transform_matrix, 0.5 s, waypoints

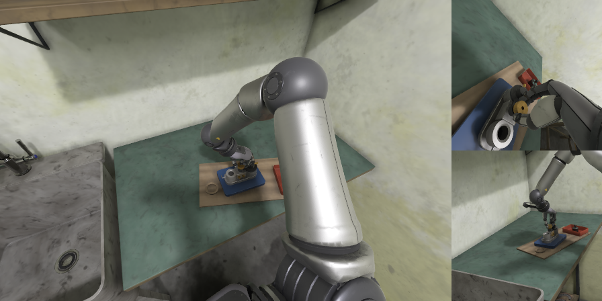R 451 -298 106, 0 -1 -100, -38 -92 1, 21, tips 12 21 105, 20 54 105, 6 55 105, -8 36 47. Base. Head -30 48. Camera 120 -40 646, 58 -33 -74, -50 -87 0
matrix: 0.925 -0.381 0.004 0.451 -0.381 -0.925 -0.009 -0.298 0.007 0.007 -1.000 0.106; gripper: 0.021; thumb: 0.012 0.021 0.105; index: 0.020 0.054 0.105; middle: 0.006 0.055 0.105; ring: -0.008 0.036 0.047
base: 0.000 0.000 0.000
head: -0.524 0.839

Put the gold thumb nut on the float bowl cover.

matrix: 0.734 -0.680 -0.001 0.451 -0.680 -0.734 0.001 -0.295 -0.001 0.000 -1.000 0.104; gripper: 0.005; thumb: 0.015 0.037 0.099; index: 0.019 0.049 0.103; middle: 0.005 0.049 0.103
head: -0.521 0.839
